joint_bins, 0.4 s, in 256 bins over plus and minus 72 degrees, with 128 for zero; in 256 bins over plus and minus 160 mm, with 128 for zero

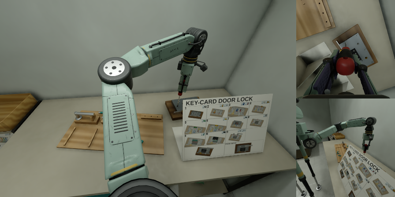R joints -15 111 85 79 -109 -98 -128, 736 -254 984, 0 0 -100, 89 -47 0, 30. Torso joints 618. Base. Camera 239 -9 1355, 74 -8 -66, -10 -99 0

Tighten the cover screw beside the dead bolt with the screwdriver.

128 124 124 128 132 124 219 45 129 128 128 128
